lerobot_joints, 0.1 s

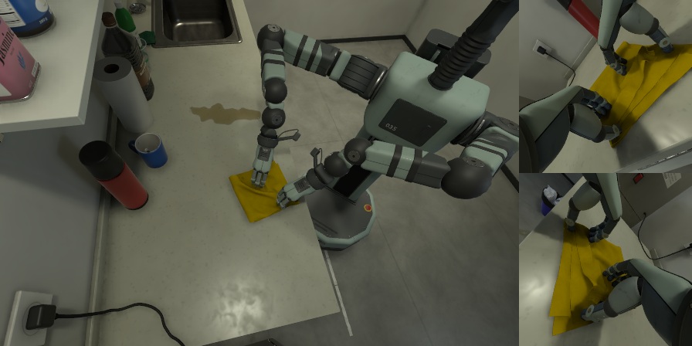R joints 129 81 52 126 53 12 -68, 444 -307 15, 2 -1 -100, 95 32 2, 68, tips 14 -2 105, 18 79 106, 3 78 105, -11 74 102. L joints 107 -13 74 84 52 20 -27, 471 -198 16, 9 -6 -99, -82 56 -10, 31, tips 12 -17 105, 17 -61 106, 3 -61 105, -11 -61 102. Torso joints 695. Camera 822 -136 755, -44 -22 -87, -55 83 7
{"right_j1.pos": 129.3, "right_j2.pos": 81.1, "right_j3.pos": 51.7, "right_j4.pos": 125.9, "right_j5.pos": 52.5, "right_j6.pos": 11.5, "right_j7.pos": -67.8, "right_grip.pos": 84, "right_thumb_x.pos": 13.6, "right_thumb_y.pos": -1.7, "right_thumb_z.pos": 104.9, "right_index_x.pos": 17.6, "right_index_y.pos": 78.5, "right_index_z.pos": 106.0, "right_middle_x.pos": 3.2, "right_middle_y.pos": 78.3, "right_middle_z.pos": 105.1, "right_ring_x.pos": -10.6, "right_ring_y.pos": 74.1, "right_ring_z.pos": 102.4, "left_j1.pos": 107.4, "left_j2.pos": -13.0, "left_j3.pos": 73.6, "left_j4.pos": 83.9, "left_j5.pos": 52.4, "left_j6.pos": 19.8, "left_j7.pos": -26.8, "left_grip.pos": 38, "left_thumb_x.pos": 11.6, "left_thumb_y.pos": -17.5, "left_thumb_z.pos": 104.5, "left_index_x.pos": 17.5, "left_index_y.pos": -60.9, "left_index_z.pos": 105.6, "left_middle_x.pos": 3.2, "left_middle_y.pos": -61.0, "left_middle_z.pos": 105.3, "left_ring_x.pos": -10.8, "left_ring_y.pos": -61.5, "left_ring_z.pos": 101.9, "t1.pos": 695.5}

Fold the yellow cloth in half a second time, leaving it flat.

{"right_j1.pos": 129.2, "right_j2.pos": 82.1, "right_j3.pos": 51.4, "right_j4.pos": 122.9, "right_j5.pos": 51.3, "right_j6.pos": 9.1, "right_j7.pos": -73.2, "right_grip.pos": 84, "right_thumb_x.pos": 13.1, "right_thumb_y.pos": -1.9, "right_thumb_z.pos": 105.0, "right_index_x.pos": 17.7, "right_index_y.pos": 79.5, "right_index_z.pos": 105.0, "right_middle_x.pos": 3.2, "right_middle_y.pos": 77.4, "right_middle_z.pos": 105.1, "right_ring_x.pos": -10.6, "right_ring_y.pos": 74.4, "right_ring_z.pos": 102.4, "left_j1.pos": 107.1, "left_j2.pos": -15.4, "left_j3.pos": 73.4, "left_j4.pos": 80.3, "left_j5.pos": 52.4, "left_j6.pos": 18.9, "left_j7.pos": -27.1, "left_grip.pos": 38, "left_thumb_x.pos": 11.8, "left_thumb_y.pos": -17.4, "left_thumb_z.pos": 104.7, "left_index_x.pos": 17.4, "left_index_y.pos": -60.9, "left_index_z.pos": 105.6, "left_middle_x.pos": 3.2, "left_middle_y.pos": -61.0, "left_middle_z.pos": 105.2, "left_ring_x.pos": -10.8, "left_ring_y.pos": -61.5, "left_ring_z.pos": 101.9, "t1.pos": 695.3}
